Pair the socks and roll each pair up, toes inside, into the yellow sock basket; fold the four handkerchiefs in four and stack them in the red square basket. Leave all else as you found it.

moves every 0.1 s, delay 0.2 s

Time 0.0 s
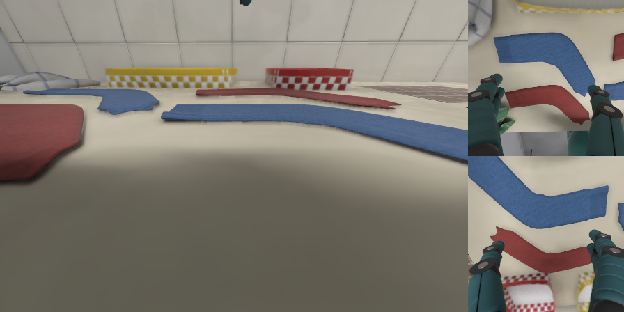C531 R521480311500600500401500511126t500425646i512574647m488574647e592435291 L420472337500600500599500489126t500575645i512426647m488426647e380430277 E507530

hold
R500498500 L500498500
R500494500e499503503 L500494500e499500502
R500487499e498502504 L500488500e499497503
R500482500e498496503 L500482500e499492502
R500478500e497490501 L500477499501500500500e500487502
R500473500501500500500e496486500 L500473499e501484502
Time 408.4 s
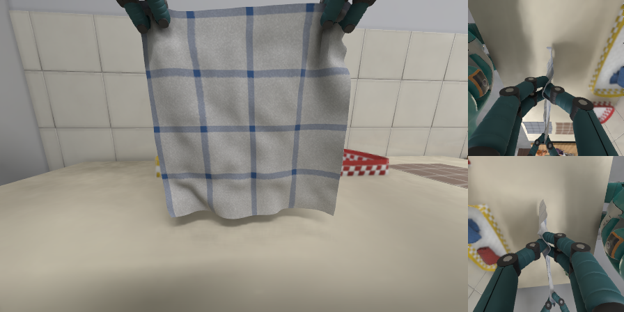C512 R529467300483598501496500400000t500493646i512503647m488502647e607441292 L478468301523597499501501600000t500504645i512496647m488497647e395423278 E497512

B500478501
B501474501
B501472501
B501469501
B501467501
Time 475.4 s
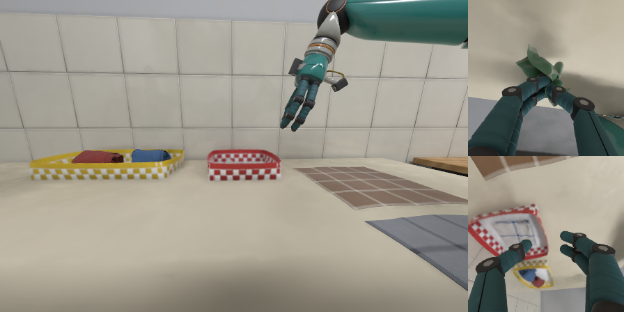C512 R532497346462592501493499400044t500469646i512530647m488530647e603469295 L373477286500600500598500519000t500506646i512498647m488496648e362447218 E497512

R506497491499502505500 L524485511500493500500
R505498491499501505500 L525486511500494500500
R504499492499501506500 L528489510500494499500
R502500492499501506500 L530491510500493499500
R501500493500501506500 L531494510499493500500
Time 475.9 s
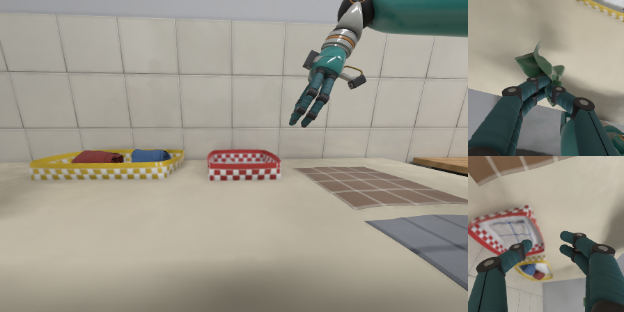C512 R535495341455589502489497401042t500470646i512530647m488529647e610469290 L386469292499600500595501530000t500506646i512498647m488496648e363444230 E497512

R501501492500500506500e511500489 L532495510499493500500
R502502492499500506500 L533496509500493500500
R501501492499501506500 L534496509500493500500
R501501492499501506500 L534497509500493500500
R501501492500501506500 L533496510500492499500
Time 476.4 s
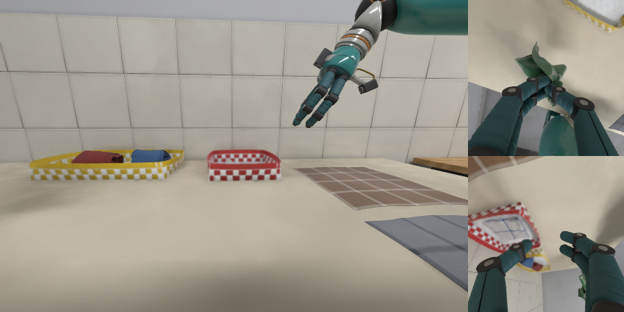C512 R538500341445584501489494401042t500470646i512530647m488529647e619475288 L405470302499600500591501542000t500506646i512498647m488496648e369445247 E497512

R501500492500501506500 L533496509500492499500e513490522
R501501492499500506500 L533496509500493500500
R501501492499500506500 L534496509500493500500
R501501493500501506500 L534497509500493500500
R501501492500501506500 L533497509500493500500
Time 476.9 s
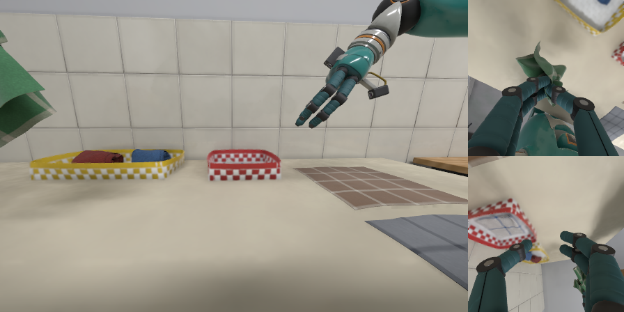C512 R536495332436577502488492401042t500470646i512530647m488529647e621472278 L421463303499600500584501554000t500506646i512498647m488496648e373435256 E497512

R502501492499501506500 L533496509501493500500
R501500492499501506500 L533496510501493499500
R501500492500501506500 L533497510500493499500e522489520
R501501492500500506500 L533497509500493500500e524488519
R501502492499500506500 L534496509500493500500
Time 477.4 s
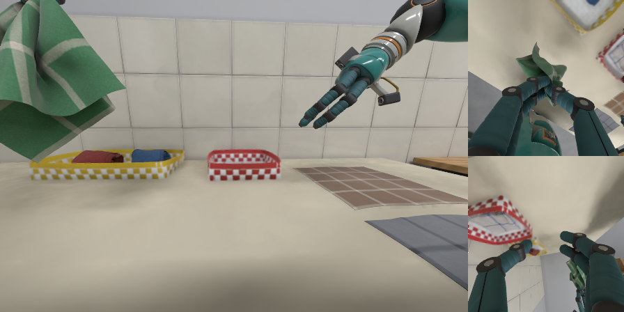C512 R536496328428570502487490401042t500470646i512530647m488529647e626473272 L439461308500600500576500565000t500506646i512498647m488496648e383431268 E497512

R501501492499501506500 L534497509500492500500
R501500492500501506500 L533497509500492500500
R501501492500501506500e507497487 L533496509501493500500
R501501492499500506500e507497487 L533496509501493500500
R501501492499500506500 L533497509500493499500
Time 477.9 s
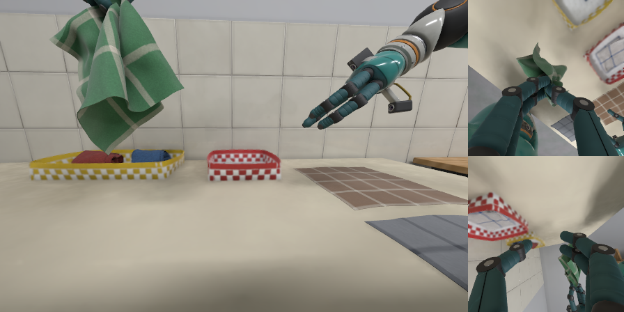C512 R539501328421562503487488402042t500470646i512530647m488529647e632478270 L459464317499600500566501575000t500506646i512498647m488496648e399431283 E497512

R501501493500501506500 L534496510500493499500
R501502492500501506500 L533497510500493500500
R501501492500501505500 L530497508501493500500
L518498504
R500500499500500501500 L506499501
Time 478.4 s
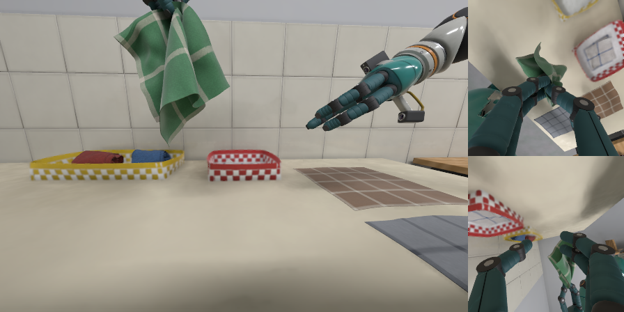C512 R539501324415553503487486402042t500470646i512530647m488529647e635478263 L477462322500600500556500583000t500506646i512498647m488496648e415427290 E497512

hold
hold
hold
hold
hold
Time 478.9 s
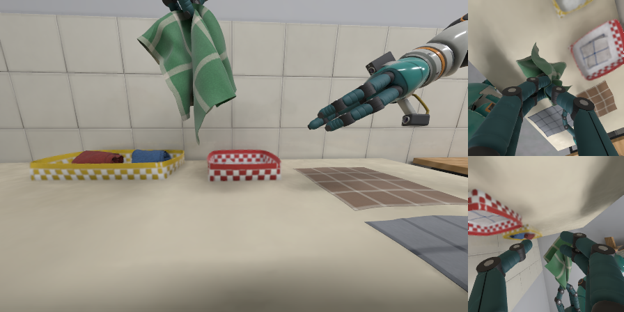C512 R540502323414550504487485402042t500470646i512530647m488529647e636478262 L482462323500600500553500585000t500506646i512498647m488496648e419427291 E497512

hold
hold
hold
hold
hold
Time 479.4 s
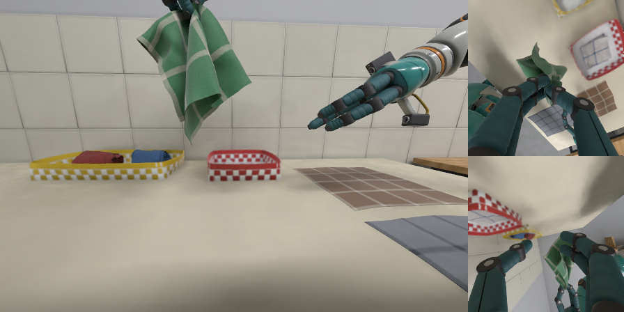C512 R540502323414550504487485402042t500470646i512530647m488529647e636478262 L482462323500600500553500585000t500506646i512498647m488496648e419427291 E497512

hold
hold
hold
hold
hold
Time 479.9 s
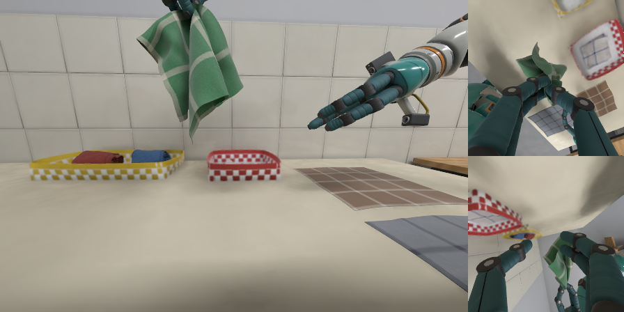C512 R540501323414550504487485402042t500470646i512530647m488529647e636478262 L482462323500600500553500585000t500506646i512498647m488496648e419427291 E497512

hold
hold
hold
hold
hold
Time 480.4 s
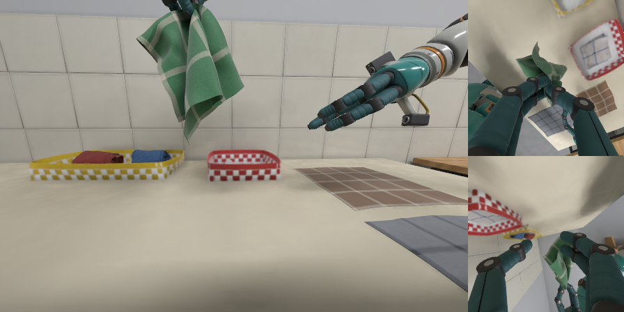C512 R540501323414550504487485402042t500470646i512530647m488529647e636478262 L482462323500600500553500585000t500506646i512498647m488496648e419427291 E497512

hold
hold
hold
hold
hold
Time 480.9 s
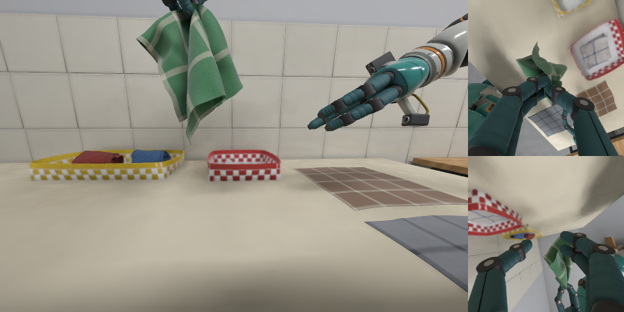C512 R540502323414550504487485402042t500470646i512530647m488529647e636478262 L482462323500600500553500585000t500506646i512498647m488496648e419427291 E497512

hold
hold
hold
hold
hold
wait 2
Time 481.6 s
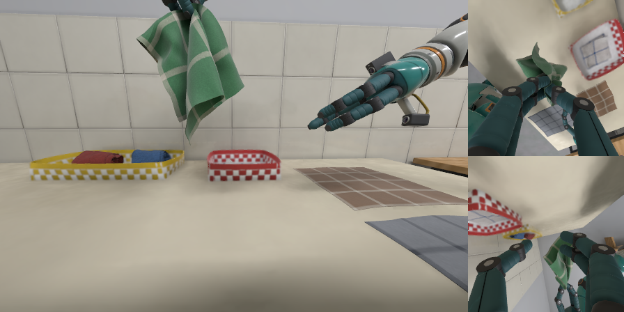C512 R540502323414550504487485402042t500470646i512530647m488529647e636478262 L482462323500600500553500585000t500506646i512498647m488496648e419427291 E497512

hold
R497498499 L500500502499503500500
R494496499499500501500 L501501503499506500500
R492495500 L502501504500508501500
R492495500499500501500 L502501505500509501500
R491494500 L502501506500510500500
R490493500499501501500 L502502506500511500500e503501501
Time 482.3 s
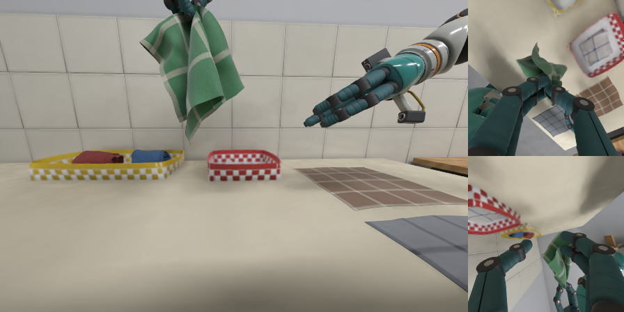C512 R537500323413549503487484402042t500470646i512530647m488529647e635478263 L482462325499600500561501579000t500506646i512498647m488496648e420427292 E497512

R488492500 L502502506500512500500
R488493499499501501500 L503501506500513500500
R488492500499501502500 L503501506500514500500
R488491500e496499508 L503502507501514500500
R487491500e496498508 L503502507501514500500e504499500
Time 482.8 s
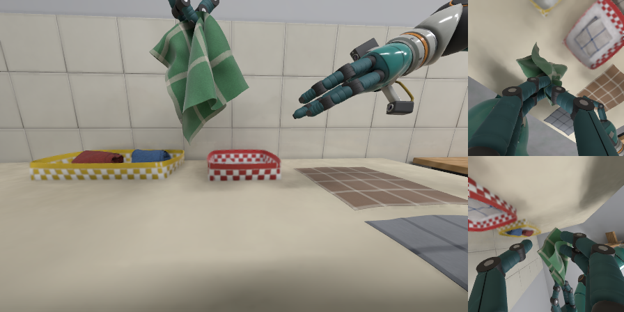C512 R529491318412548504486482403042t500470646i512530647m488529647e631474262 L481458324499600500577501564000t500506646i512499647m488495648e420424289 E497512

R487491499499501501500e496499508 L503502507500514500500e504495498
R487491499499501502500e496501508 L503501507500514499500e504496499
R487492500499501502500e495501509 L503502507500514500500
R487492500e495500509 L503502507500515500500
R487492500499500501500e495500509 L503502507500514500500
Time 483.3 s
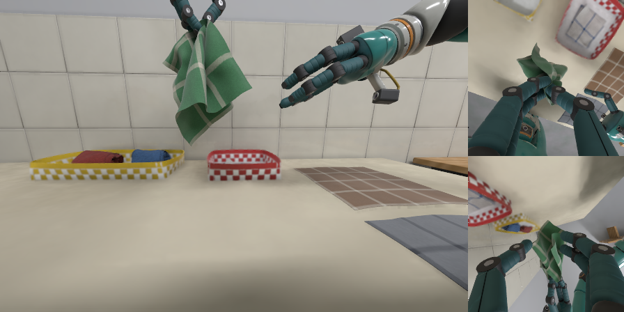C512 R522486318411546504486480403042t500470646i512530647m488529647e629474266 L483459327500600500591500542000t500506646i512499647m488495648e423423290 E497512

R487491500499501502500 L502502506500514500500
R488492500 L502502506500513500500
R489493499 L502501506500512500500
R489493499499500501500 L503501506500512500500
R490493500499501502500 L503501505500511500500e505498500
